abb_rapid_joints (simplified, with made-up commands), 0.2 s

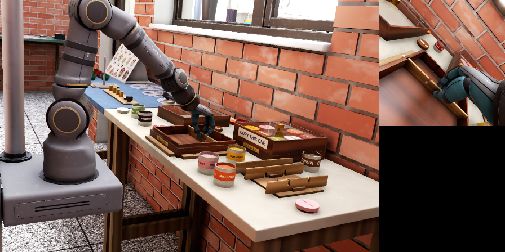R joints 22 2 30 128 -29 9 34, 483 60 834, 10 3 -99, 99 1 10, 6, tips 13 30 104, 19 48 106, 3 49 105. Torso joints 400. Base. Camera -149 -1016 1175, 46 85 -25, 89 -46 9
MoveAbsJ [21.9,1.8,29.8,128.1,-28.8,8.7,34.2], v10, fine, tool0;
g_MoveTo 5.6;
Set_thumb [12.9,30.1,104.3];
Set_index [18.5,48.1,106.1];
Set_middle [3.0,48.5,105.0];
Set_torso [400.3];
Set_base [0.0,0.0,0.0];

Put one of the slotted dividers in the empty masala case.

MoveAbsJ [23.5,-2.8,30.5,125.4,-11.6,14.7,19.0], v150, fine, tool0;
g_MoveTo 17.5;
Set_thumb [13.0,24.7,104.4];
Set_index [18.5,54.5,105.4];
Set_middle [3.0,53.7,105.1];
Set_base [-0.1,-0.1,0.0];
